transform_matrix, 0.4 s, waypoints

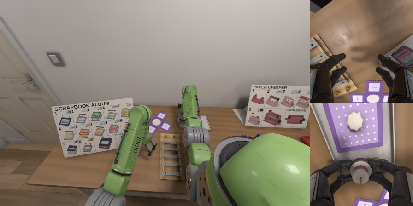R 524 -502 13, 0 1 -100, -71 71 1, 31, tips 18 -25 131, 18 22 131, -18 21 131, -18 -23 131. L 419 -137 70, 0 0 -100, 86 51 0, 76, tips 18 46 147, 18 -46 147, -18 -46 146, -18 46 146. Base. Camera 109 -42 650, 68 -36 -64, -46 -89 0
right matrix: -0.708 -0.707 -0.003 0.524 -0.707 0.708 0.006 -0.502 -0.002 0.007 -1.000 0.013; gripper: 0.031; thumb: 0.018 -0.025 0.131; index: 0.018 0.022 0.131; middle: -0.018 0.021 0.131; ring: -0.018 -0.023 0.131
left matrix: -0.505 0.863 -0.002 0.419 0.863 0.505 0.000 -0.137 0.001 -0.002 -1.000 0.070; gripper: 0.076; thumb: 0.018 0.046 0.147; index: 0.018 -0.046 0.147; middle: -0.018 -0.046 0.146; ring: -0.018 0.046 0.146
base: 0.000 0.000 0.000

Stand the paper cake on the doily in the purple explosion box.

right matrix: -0.628 -0.778 -0.004 0.530 -0.778 0.628 0.007 -0.487 -0.003 0.008 -1.000 0.049; gripper: 0.015; thumb: 0.018 -0.020 0.129; index: 0.018 0.013 0.127; middle: -0.018 0.012 0.127; ring: -0.018 -0.013 0.127
left thumb: 0.018 0.046 0.146; index: 0.018 -0.046 0.146
